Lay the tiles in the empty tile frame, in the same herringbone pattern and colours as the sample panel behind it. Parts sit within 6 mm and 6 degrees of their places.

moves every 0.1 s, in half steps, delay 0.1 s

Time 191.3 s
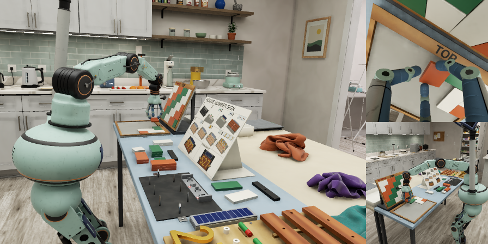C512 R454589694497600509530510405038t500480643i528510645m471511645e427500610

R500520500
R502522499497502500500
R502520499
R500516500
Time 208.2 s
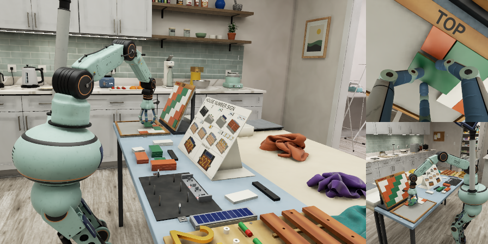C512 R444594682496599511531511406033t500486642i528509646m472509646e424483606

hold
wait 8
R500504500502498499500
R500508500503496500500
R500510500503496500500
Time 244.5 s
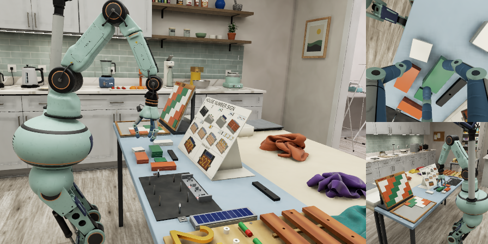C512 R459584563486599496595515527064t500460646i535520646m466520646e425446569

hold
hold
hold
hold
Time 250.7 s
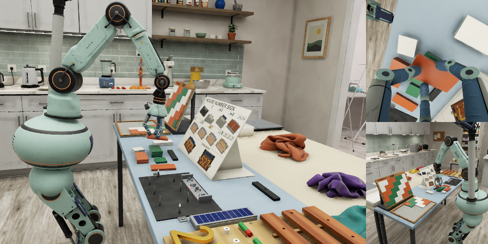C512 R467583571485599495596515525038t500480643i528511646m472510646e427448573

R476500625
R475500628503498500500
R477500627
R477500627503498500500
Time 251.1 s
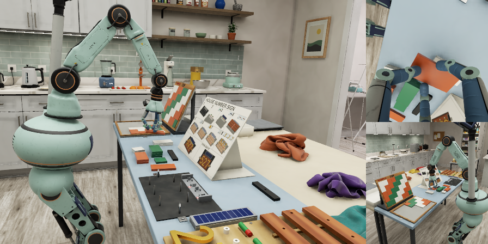C512 R461583602486599495595515526038t500480643i528511646m472510646e423448589

R475500628
R475500628503498500500
R477498630
R475500628503498500500
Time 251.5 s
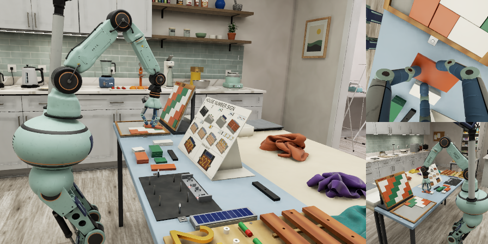C512 R455583630486599495595515528038t500480643i528511646m472510646e420452602

R475500628
R476500625
R476502625501498502500
R475508628
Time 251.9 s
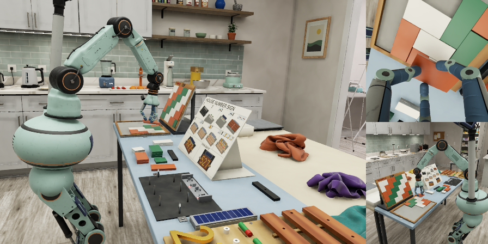C512 R450583658486599495595515529038t500480643i528511646m472510646e418460616

R476522625502498499500
R476534625
R477538617503498500500
R481536603503498500500
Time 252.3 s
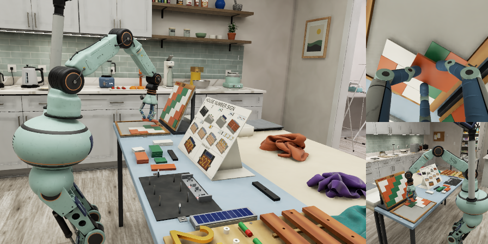C512 R444588685487599494594515530038t500480643i528511646m472510646e416475631

R488526570
R495516536
R500506513
hold
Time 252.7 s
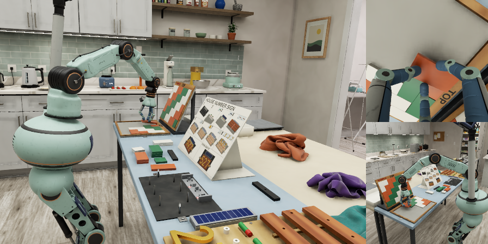C512 R442593698486599495594514531038t500480643i528511646m472510646e415483637

R500498500
hold
R500500500502500499500
R499504498502500493500
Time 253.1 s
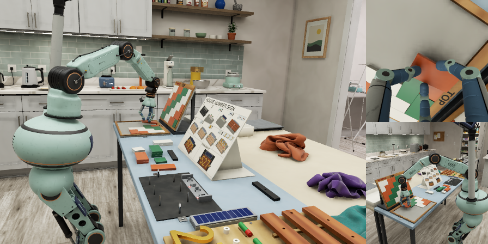C512 R442593698487599496594514531038t500480643i528511646m472510646e415483637

R496504498503498488500
R493506498502498483500
R494506499503500485500
R497508500503500490500
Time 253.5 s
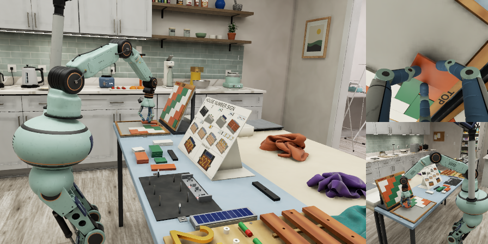C512 R441595698496600498595504532038t500480643i528511646m472510646e412479637

R499510498
R502510499
R503510498
R505506496
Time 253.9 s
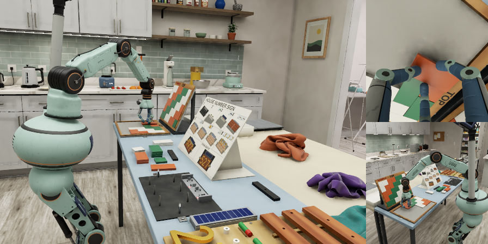C512 R441597698499600498595502532038t500480643i528511646m472510646e412480637

R505502496
hold
hold
hold
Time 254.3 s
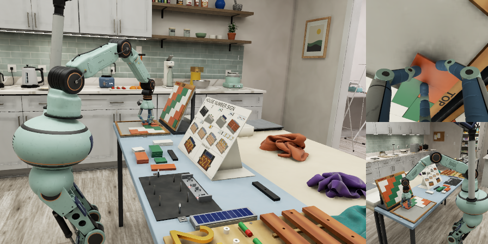C512 R442598697499600498595502532037t500480643i528510646m472509646e412480637

R499500498t500497501i488497496m512497496
R496498498t500485503i500504499m499504499
R496494498t500472504i514512501m485512501
R499488496t500471502i519515501m480515501
R505474481500506500500i517514501m483514501
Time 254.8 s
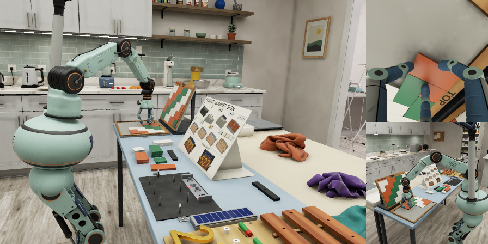C512 R442596697499600498595501532072t500455647i538519647m461519647e412479637

R509458460501514502500i509508500m492508500
R515450425500526503500t500497500
R523454393498538504500i501501500
R526468376498544504500
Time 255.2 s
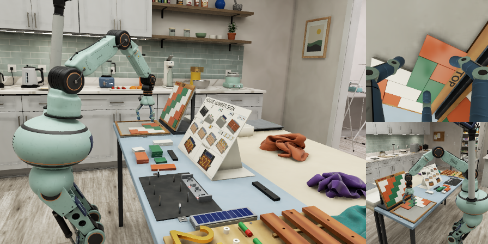C512 R445586681497600499599503514092t500446646i547527647m454526647e413465626

R527484372499544506500
R529494371499546506500
R527498372500546503500
R528500370500546503500
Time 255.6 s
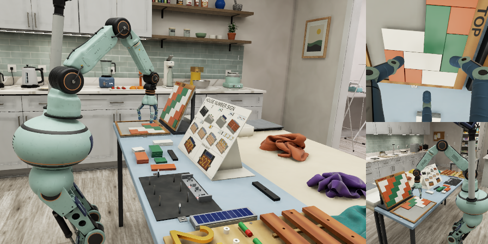C512 R451584653494600502597506479092t500446646i547527647m454526647e417454610

R527500372501544504500
R528502370501544504500
R528502370501544504500
R529500368501546504500
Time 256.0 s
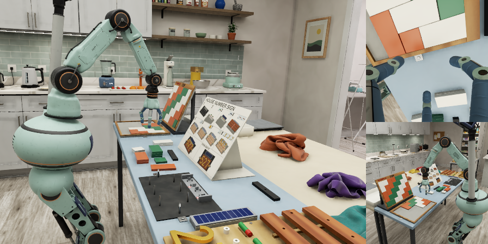C512 R456584628492600505587509451092t500446646i547527647m454526647e419450599

R528500370500546503500
R528502370500546503500
R528506370501546502500
R528512370501544502500
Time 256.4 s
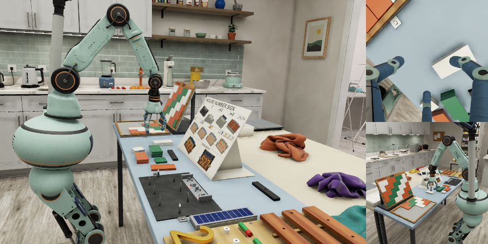C512 R463585596493599510561513421092t500446646i547527647m454526647e424447581

R526516371501544502500
R525518379501542502500
R523516396501536502500
R515512428500524500500
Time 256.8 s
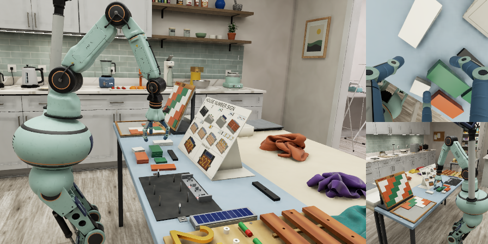C512 R468588570495599515533516407092t500446646i547527647m454526647e429449567

R509508463500512500500
R505504486
hold
hold
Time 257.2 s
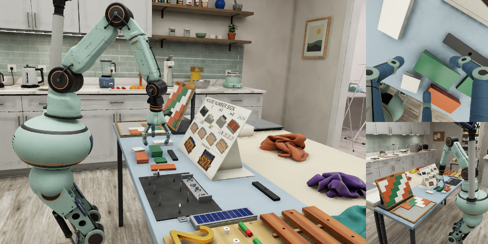C512 R469589565495599515528516405092t500446646i547527647m454527647e430450564

hold
hold
R498516501t500512500i490494500m510494500
R496532501499502498500
R498530501t500512500i490494500m510495500
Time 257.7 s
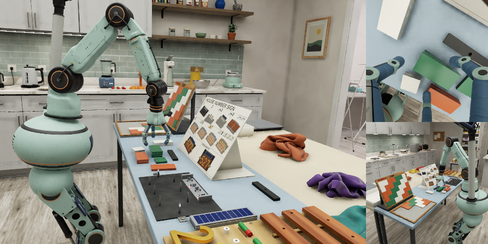C512 R469590565495599515528516405088t500448647i545526647m455526647e431451564

R500520500500500500500t500512500i490494500m511494500
Rt500512500i489494500m511494500
Rt500512500i489494500m511494500
Rt500512500i489494500m508495500
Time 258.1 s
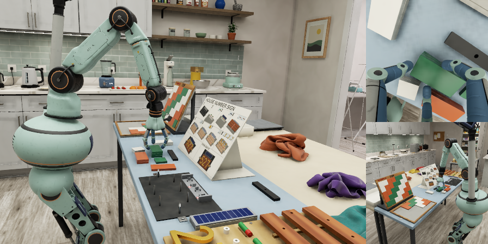C512 R468595565496599515527515405053t500467647i531517647m470517647e434454564

Rt500500499i497499498m504498498
Rt500500498i493497496m508496496
Ri493497497
Rt500504499i491497498m509497498
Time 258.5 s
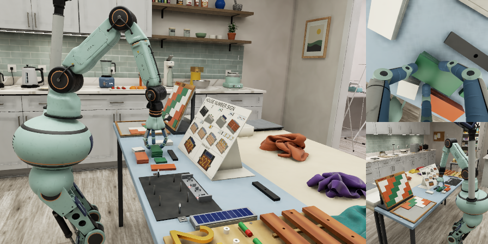C512 R468595565496599515527515405045t500472645i529515646m472514646e434454564

Rt500504500i490497498m510497498
Rt500504499i489496497m511496497
Rt500503499i488495496m512496496
Rt500503499i487495496m513496496
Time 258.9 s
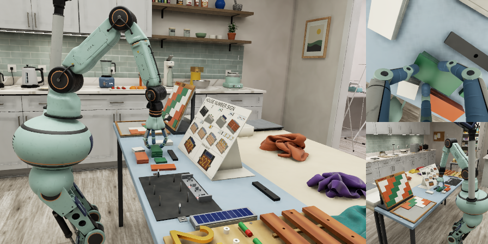C512 R468595565496599515527515405041t500476644i529513646m472512646e434454564

Rt500503499i486495495m514496495
Rt500503499i485495495m515495495
Rt500503499i483495495m516495495
Rt500503499i482495494m517495494
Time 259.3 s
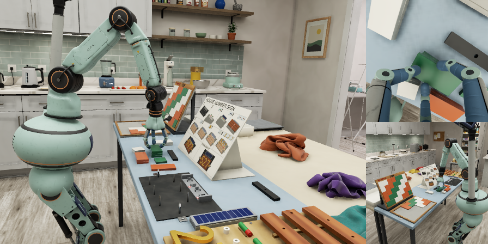C512 R468595565496599515527515405038t500479643i529511646m472511646e434454564

R500496500m518496494
R498488507
R493474521
R486464544
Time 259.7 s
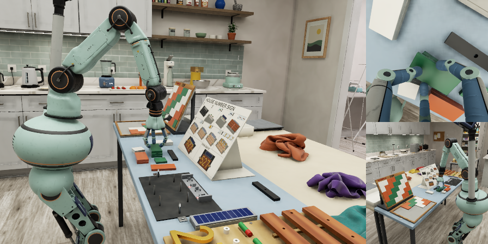C512 R468593566496599515527515405036t500482642i529510646m472509646e432452565

R475458578
R465462605500498500500
R460476618
R459488623
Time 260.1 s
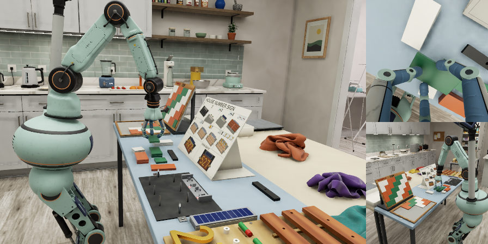C512 R462585585496599514528515405036t500482642i529510646m472509646e423445576

R462494623501498502500
R460498622
R460500625
R460500625
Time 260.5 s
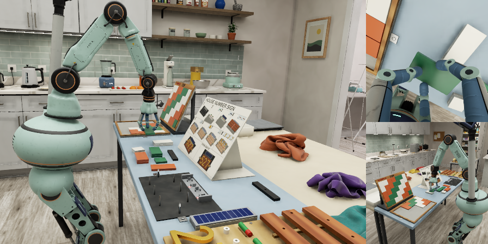C512 R453584611496599514529514405036t500482642i529510646m472509646e418445589

R460498625
R460498625501498502500
R460500625
R460500625
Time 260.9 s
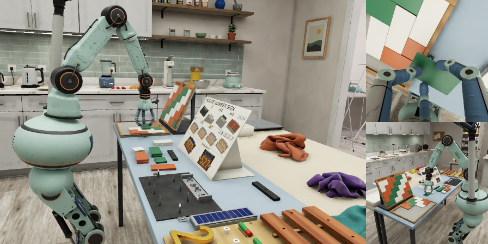C512 R445584638495599513530514406036t500482642i529510646m472509646e414447602

R462502623
R460508625502498499500
R460520625
R461528619501498502500
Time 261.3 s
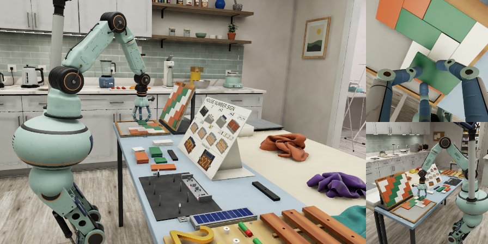C512 R436586665496599513531514406036t500482642i529510646m472509646e410454616

R464532614
R471530593
R481520560
R492510529
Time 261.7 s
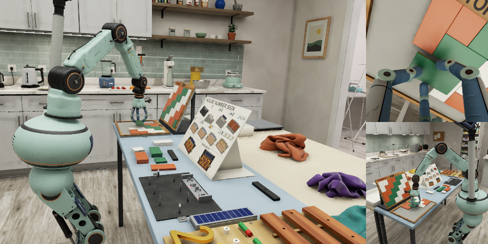C512 R428593688495599513531513406036t500482642i529510646m473508646e407464629

hold
R501500502
hold
hold
